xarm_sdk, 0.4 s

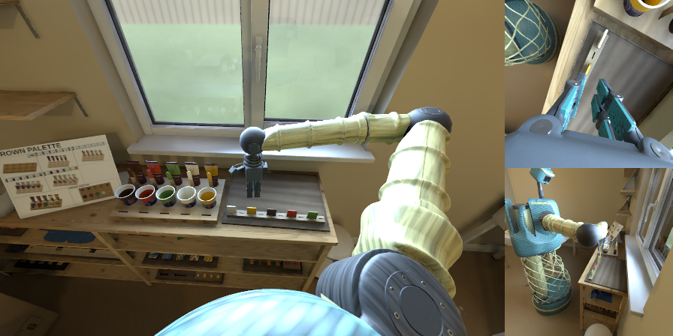R 518 -352 172, 0 1 -100, 84 -54 0, 22. Base. Head -37 42. Camera 117 -51 741, 60 -44 -67, -60 -80 0
arm.set_servo_cartesian([517.8, -352.2, 171.8, -179.8, -0.2, 57.3])
arm.set_gripper_position(168)
base.move(0.0, 0.0, 0.0)
head.move(-36.6, 42.0)

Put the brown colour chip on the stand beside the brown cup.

arm.set_servo_cartesian([471.8, -393.2, 132.0, -179.7, 0.4, 48.1])
base.move(-0.1, 0.0, 0.0)
